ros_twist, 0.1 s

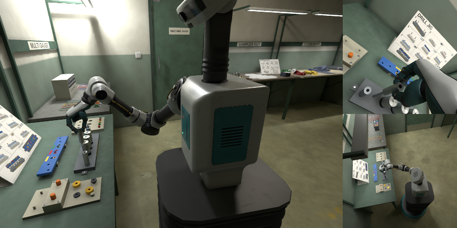R 490 -351 192, 3 -4 -100, 99 13 3, 10, tips 16 32 125, 24 58 125, 7 58 126, -10 42 56, -22 41 51. Base. Camera 198 423 555, -16 -91 -38, -98 18 0

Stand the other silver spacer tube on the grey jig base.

twist: {linear: {x: 0.001, y: 0.004, z: -0.014}, angular: {x: 0.00, y: 0.00, z: 0.00}}
gripper: {position: 0.000}
thumb: {thumb_x: 0.000, thumb_y: 0.000, thumb_z: 0.000}
index: {index_x: 0.000, index_y: 0.000, index_z: 0.000}
middle: {middle_x: 0.000, middle_y: 0.000, middle_z: 0.000}
ring: {ring_x: 0.000, ring_y: 0.000, ring_z: 0.000}
little: {little_x: 0.000, little_y: 0.000, little_z: 0.000}
cmd_vel: {linear: {x: 0.000, y: 0.000}, angular: {z: 0.00}}
